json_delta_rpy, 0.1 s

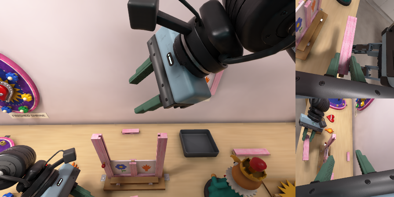R 396 15 1205, 33 60 -72, 81 20 54, 53. L 281 146 927, -20 -69 -70, -93 -8 35, 25. Base. Camera 187 -1 1354, 79 -1 -61, -1 -100 0

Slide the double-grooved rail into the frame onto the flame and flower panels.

{"left": {"position": {"x": 8.0, "y": 2.0, "z": 25.1}, "rotation": {"roll": 0.0, "pitch": 4.3, "yaw": 1.4}, "grip": 0.00}}
